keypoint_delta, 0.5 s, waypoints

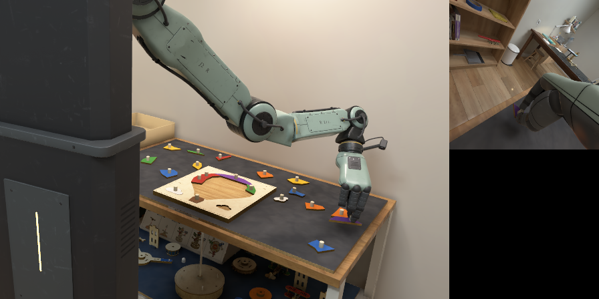R 387 514 1050, -1 100 0, -9 0 -100, 0, tips 19 42 148, 22 69 150, 8 54 78, -13 50 69. Base. Camera 579, 2 32 95, 100 -8 0

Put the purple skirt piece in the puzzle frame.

R430470563492500494511500507t500506498i501495498m500500500r500499500
